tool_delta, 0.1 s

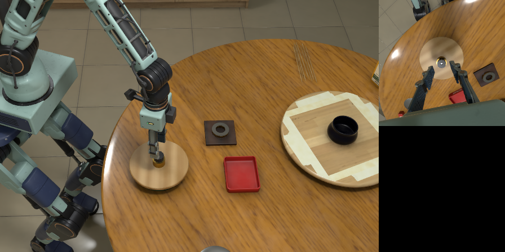R -65 1092 823, 0 100 0, 27 -1 96, 50. Base. Camera 1224, 2 77 63, 100 -2 0

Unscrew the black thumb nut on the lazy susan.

R500500512500500501500
